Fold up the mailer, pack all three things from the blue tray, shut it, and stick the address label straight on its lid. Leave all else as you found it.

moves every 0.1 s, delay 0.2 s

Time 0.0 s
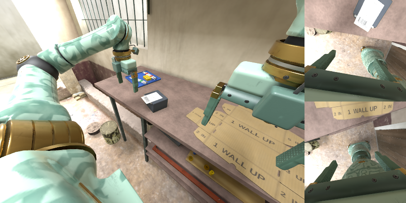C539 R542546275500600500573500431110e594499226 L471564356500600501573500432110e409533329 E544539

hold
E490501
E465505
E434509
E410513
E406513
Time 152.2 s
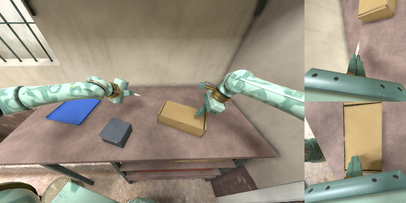C543 R560601332466594507521500598000e615547267 L473589363546560565465580451000e384550294 E515543

hold
hold
hold
R507500500499503495500 L510499497500505500500
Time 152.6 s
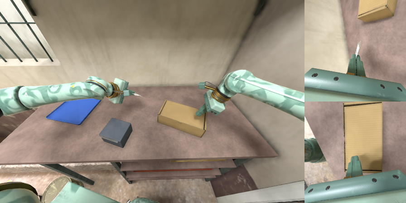C543 R560602332466594507521500598000e615547267 L473589363546560565465580451000e384550294 E515543

R514501500497506490500 L520499495500511500500
R518501501496507487500 L527499494500516500500
R521501501495508485500 L530499493500518500500
R522501501495509485500 L533498492501519499500
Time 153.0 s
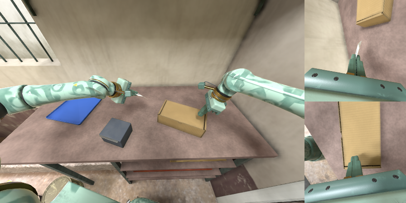C543 R564602332476597506527500596000e614545267 L479589361553560560460580455000e385550296 E515543

R520501500495509486500 L532498492501518499500
R514501500497506490500 L532498491500518500500
R507500500499503495500 L532498492500519500500
L533499492500519500500
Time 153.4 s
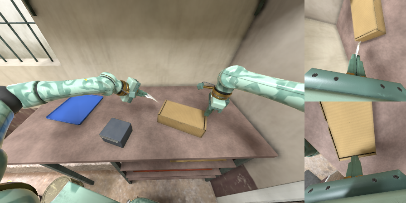C543 R573603333498600501539500592000e610539271 L495588358569560540448580469000e393549303 E515543

R501499499500500499500 L533499492501519500500
L532499492501519500500
L532499492500518500500
L533499492500518500500
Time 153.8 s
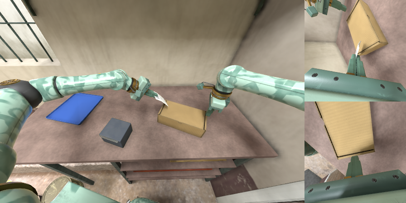C543 R574603333500600500540500592000e610538271 L507588355577560522442580484000e400550309 E515543

R500500500 L533499491500519500500
L532499491500519499500e536507513
L532498492500518499500
L533498492501518500500
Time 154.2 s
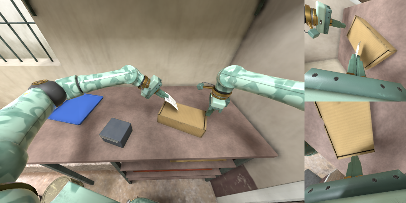C543 R574603333500600500540500592000e610538272 L523588351580560496440580502000e418554317 E515543

L533499491501518500500
L530500492500517500500
L526500493500515500500
L516499495500509500500
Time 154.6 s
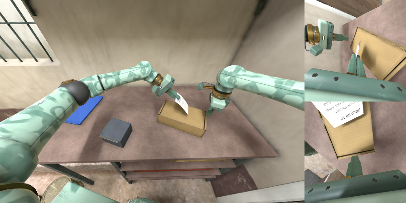C543 R574603333500600500540500592000e610538272 L537588348576560475443580519000e437557320 E515543

L507499498500504500500
hold
hold
hold
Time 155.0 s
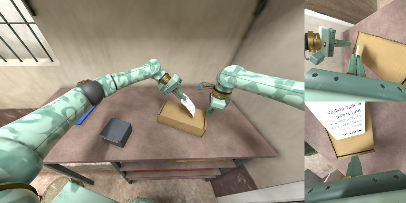C543 R574603333500600500540500592000e610538272 L542587347573560467445580524000e445557320 E515543

R496500501 L500507500501499500500
R491500503 L499514500
R487500505 L496518501e498506499
R486500505 L494517502
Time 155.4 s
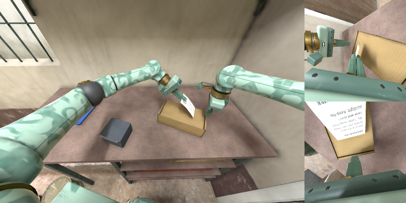C543 R572603333500600500540500592000e609538272 L542590347573560468445580524000e445557320 E515543

R486501505 L492515503
R486501505 L491513504
R486500506 L490513504e498513496
R485500506 L491514503
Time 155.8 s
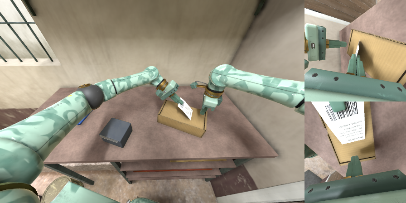C543 R566603336500600500540500592000e604539276 L539598349573560468445580524000e444561319 E515543

R485501505 L493515502
R485502505500500500500 L494515502
R483505507 L496514501
R481510508 L497513501
